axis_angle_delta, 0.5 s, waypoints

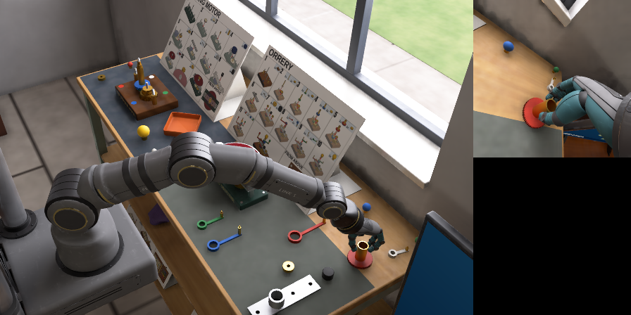R 626 -274 47, 0 0 -100, 92 -40 0, 25, tips 13 20 105, 20 58 105, 5 58 106. Base. Camera -42 -805 1043, 39 64 -66, 86 -52 0

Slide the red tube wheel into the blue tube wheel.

position: 0.0 0.0 0.0; gripper: 0.4; thumb: 0.1 1.7 -0.4; index: -0.1 -1.0 -0.2; middle: 0.0 -1.1 -0.3
base: 0.0 0.0 0.0
